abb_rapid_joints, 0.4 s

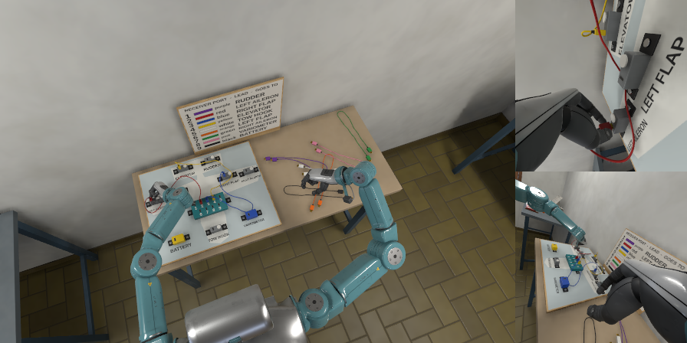R joints 82 79 -39 90 120 -85 -19, 470 -390 243, -3 31 -95, 75 63 18, 15, tips 15 26 125, 15 68 126, 6 44 74. L joints 104 3 -115 48 49 -81 47, 715 209 58, -2 71 -70, -99 -10 -7, 2, tips 15 -36 123, 16 -61 125, 7 -45 62. Torso joints 226. Base. Camera 96 -78 1356, 41 -13 -90, -33 -94 -2
T_ROB_R: MoveAbsJ [82.5,78.9,-39.0,90.4,119.8,-85.0,-19.0], vmax, fine, tool0;
T_ROB_R: g_MoveTo 14.7;
T_ROB_R: Set_thumb [15.0,26.2,124.6];
T_ROB_R: Set_index [15.3,67.8,125.7];
T_ROB_R: Set_middle [6.5,43.9,74.5];
T_ROB_L: MoveAbsJ [104.2,2.8,-114.8,47.5,49.2,-80.9,47.3], vmax, fine, tool0;
T_ROB_L: g_MoveTo 2.2;
T_ROB_L: Set_thumb [15.5,-35.8,123.1];
T_ROB_L: Set_index [15.5,-61.0,124.7];
T_ROB_L: Set_middle [6.9,-45.1,62.2];
Set_torso [225.7];
Set_base [0.0,0.0,0.0];

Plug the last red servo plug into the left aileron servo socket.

T_ROB_R: MoveAbsJ [82.6,78.7,-39.0,90.2,119.7,-85.1,-19.0], vmax, fine, tool0;
T_ROB_R: g_MoveTo 14.3;
T_ROB_R: Set_thumb [15.0,26.3,124.6];
T_ROB_R: Set_index [15.3,67.5,125.7];
T_ROB_R: Set_middle [6.5,44.0,74.7];
T_ROB_L: MoveAbsJ [105.9,7.8,-114.4,56.0,49.1,-77.4,43.4], vmax, fine, tool0;
T_ROB_L: g_MoveTo 0.0;
T_ROB_L: Set_thumb [20.3,-50.9,118.1];
T_ROB_L: Set_index [18.2,-44.2,118.9];
T_ROB_L: Set_middle [6.8,-45.1,62.2];
